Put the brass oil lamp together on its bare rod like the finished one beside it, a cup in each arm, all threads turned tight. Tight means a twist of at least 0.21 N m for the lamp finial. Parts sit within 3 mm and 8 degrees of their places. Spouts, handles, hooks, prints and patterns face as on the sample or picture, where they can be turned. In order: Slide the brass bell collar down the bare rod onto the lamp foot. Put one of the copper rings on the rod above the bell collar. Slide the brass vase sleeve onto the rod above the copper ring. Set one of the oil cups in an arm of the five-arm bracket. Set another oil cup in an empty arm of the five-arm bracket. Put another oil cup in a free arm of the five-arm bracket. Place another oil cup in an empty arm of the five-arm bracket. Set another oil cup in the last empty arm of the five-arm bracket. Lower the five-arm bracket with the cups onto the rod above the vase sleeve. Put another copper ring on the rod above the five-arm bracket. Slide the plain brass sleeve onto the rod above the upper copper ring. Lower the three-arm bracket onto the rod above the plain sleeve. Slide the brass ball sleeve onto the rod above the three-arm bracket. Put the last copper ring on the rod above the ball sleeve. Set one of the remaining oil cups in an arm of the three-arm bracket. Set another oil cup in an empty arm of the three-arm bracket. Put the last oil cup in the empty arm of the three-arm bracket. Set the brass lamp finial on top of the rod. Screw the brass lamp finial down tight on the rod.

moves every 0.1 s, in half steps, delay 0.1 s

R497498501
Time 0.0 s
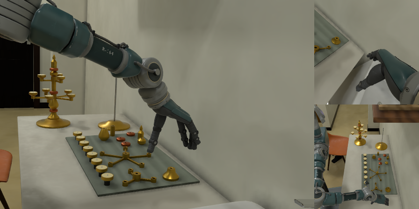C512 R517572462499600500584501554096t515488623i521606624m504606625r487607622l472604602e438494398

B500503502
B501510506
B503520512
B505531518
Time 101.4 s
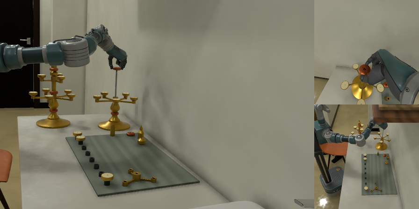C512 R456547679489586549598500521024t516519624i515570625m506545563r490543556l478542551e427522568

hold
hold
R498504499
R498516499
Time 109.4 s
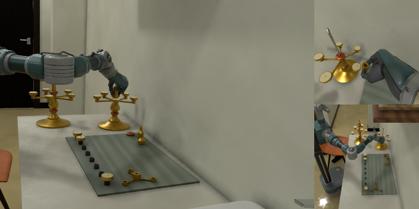C512 R460568647481587546592500538009t515529624i516560625m507545563r490543556l478542551e424533536

R498416562e514468564
R494422567
R490424570
R489438569
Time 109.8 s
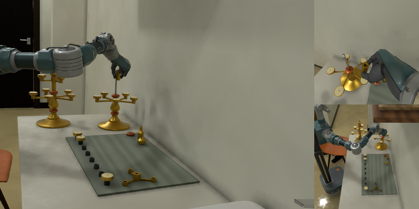C512 R460550661481587546592500538009t515529624i516560625m507545563r490543556l478542551e427527552

R488448564
R489464547
R490478528
R495488513
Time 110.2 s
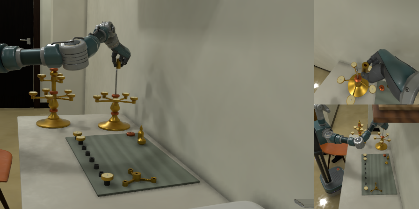C512 R458541673481587546592500538009t515529624i516560625m507545563r490543556l478542551e428523563

hold
hold
hold
R492502510
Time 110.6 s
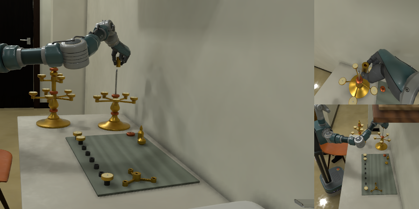C512 R458540674481587546592500538009t515529624i516560625m507545563r490543556l478542551e428523564

R485508520
R484514522
R489518517
R492518510
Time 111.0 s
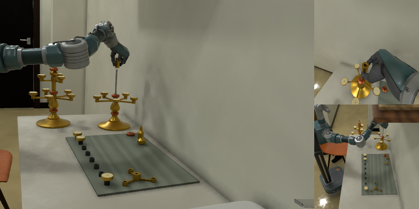C512 R456542678481587546592500538009t515529624i516560625m507545563r490543556l478542551e428524567

R495514502
R496506498
hold
hold
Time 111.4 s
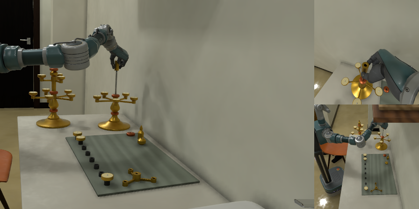C512 R456545679481587546592500538009t515529624i516560625m507545563r490543556l478542551e428525567

R498506499
R498516499
R496532498
R496546498
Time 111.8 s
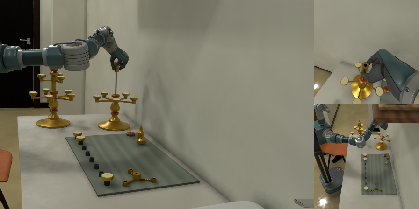C512 R456549679481587546592500538009t515529624i516560625m507545563r490543556l478542551e428526566

R498562499
R498572499
R496576498
R498574499
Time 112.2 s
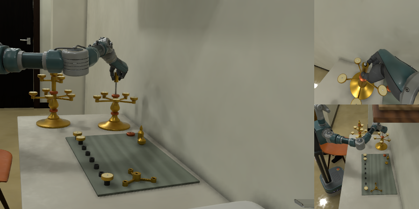C512 R456564679481587546592500538009t515529624i516560625m507545563r490543556l478542551e428532565

R498562499
R496544498
R496528498
R498518499
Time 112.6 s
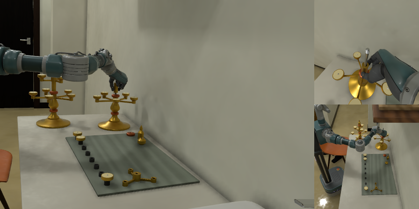C512 R456575679481587546592500538009t515529624i516560625m507545563r490543556l478542551e428536564

R498510499
hold
hold
Rt500510498i501490497
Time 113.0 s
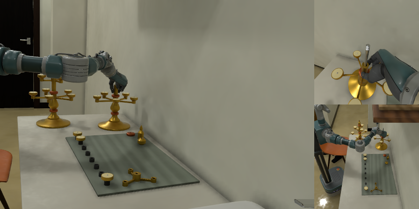C512 R456576679481587546592500538009t516529624i516560625m507545563r490543556l478542551e428537564

Rt499500500i500499500
R497498501t500499500i500501500
R496494500t500499500i500502500
R496484498t500499500i500502500
R499470491t500498500i500503500
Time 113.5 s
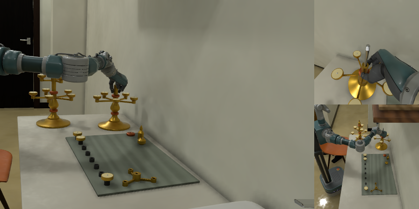C512 R456576679481587546592500538012t515526625i516562626m507545563r490543556l478542551e428537564

R503454471501502498500t500492500i500510500m500499504r500500503l500499503
R506448448500504500500t500487500i500515500r500499504
R513460421500508500500i500514500m500498507r500498507l501498506
R518478401500514500500t500495500m499499507
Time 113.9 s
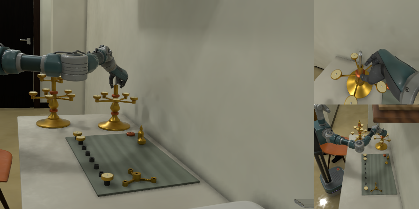C512 R458567671482587546593500536027t515517625i516574626m507544566r490542559l478540554e428534555

R519494393500518500500m499500506r500500504l500500503
R517506392500520500500m500501504r500500502l500500502
R516516394500520500500r500500502l500500502
R518522395500520500500
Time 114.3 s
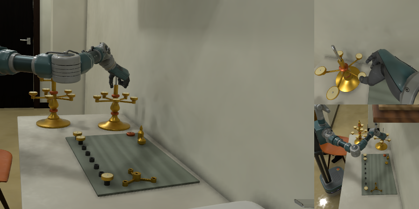C512 R462566648489587549597500523033t515514625i516579626m506543574r490541564l478539558e424534535

R518526395500522500500r500500502
R518526395500522500500
R517528397499520502500
R517530397497520501500
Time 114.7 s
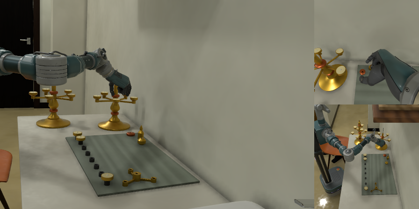C512 R467572625497586550600500507033t515514625i516579626m507544574r490541566l478539559e415534517

R516532398498522499500
R516532398500522500500e456496440
R516532398500522500500e454498444
R519532397500522500500e453494448
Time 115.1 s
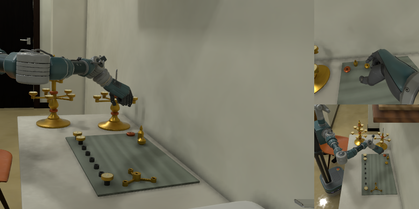C512 R471579602505587550600500490033t515514625i516579626m507544574r490541566l478539559e405532504

R519532397500520500500e453492452
R517534397500520500500e453494457
R517534397498522499500
R519532397498522499500
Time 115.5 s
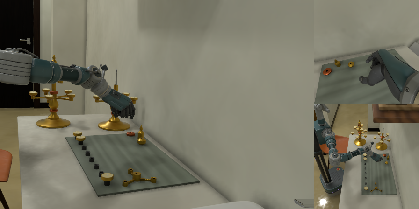C512 R476587579513586549597500475033t515514625i516579626m507544574r490541566l478539559e395531495

R518532399500522500500
R518532399500522500500
R519530397500522500500
R519530397500522500500
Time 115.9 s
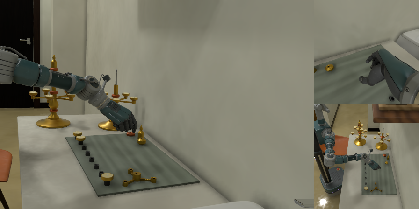C512 R480594557520587546591500459033t515514625i516579626m507544574r490541566l478539559e388529490

R518530399498522499500e479508487
R520528400498520499500
R520528400500518500500
R521528398500518500500
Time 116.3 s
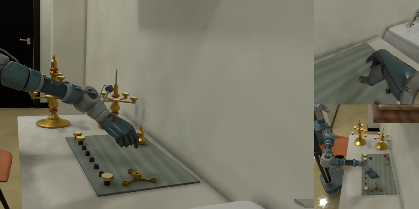C512 R485601534527587542584500446033t515514625i516579626m507544574r490541566l478539559e383530487

R520524406500512500500
R518520416500506500500
R513514438
R507510462498502499500
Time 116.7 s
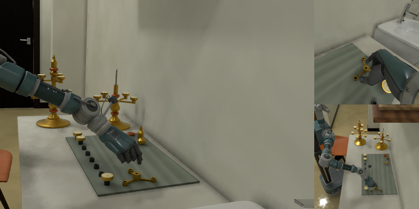C512 R489606514530586540579500439033t515514625i516579626m507544574r490541566l478539559e383528487

R502504484
hold
hold
hold
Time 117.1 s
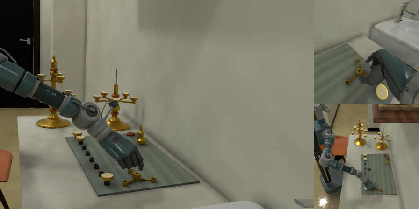C512 R490607510531587539579500439033t515514625i516579626m507544574r490541566l478539559e383528487

hold
hold
R500500506
hold
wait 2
